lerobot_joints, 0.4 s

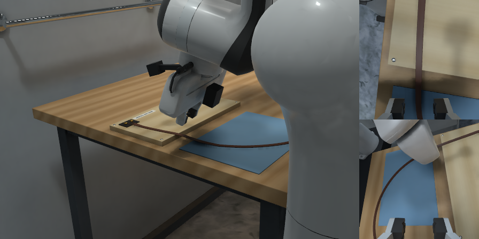R joints -5 15 38 127 58 49 -100, 476 22 158, -29 71 -64, 94 11 -31, 30. L joints -4 2 17 157 -57 11 87, 450 231 60, 28 9 -96, 32 -95 0, 30. Camera -116 737 341, 71 -61 -36, -66 -75 -4
{"right_j1.pos": -4.6, "right_j2.pos": 15.3, "right_j3.pos": 37.5, "right_j4.pos": 126.6, "right_j5.pos": 57.8, "right_j6.pos": 49.4, "right_j7.pos": -99.7, "right_grip.pos": 37, "left_j1.pos": -4.3, "left_j2.pos": 2.1, "left_j3.pos": 16.8, "left_j4.pos": 157.3, "left_j5.pos": -57.0, "left_j6.pos": 10.9, "left_j7.pos": 86.7, "left_grip.pos": 38}

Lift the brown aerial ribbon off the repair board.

{"right_j1.pos": -4.7, "right_j2.pos": 15.3, "right_j3.pos": 37.5, "right_j4.pos": 126.6, "right_j5.pos": 57.8, "right_j6.pos": 49.4, "right_j7.pos": -99.8, "right_grip.pos": 37, "left_j1.pos": -4.1, "left_j2.pos": 5.2, "left_j3.pos": 15.4, "left_j4.pos": 155.4, "left_j5.pos": -64.5, "left_j6.pos": 10.6, "left_j7.pos": 92.9, "left_grip.pos": 38}
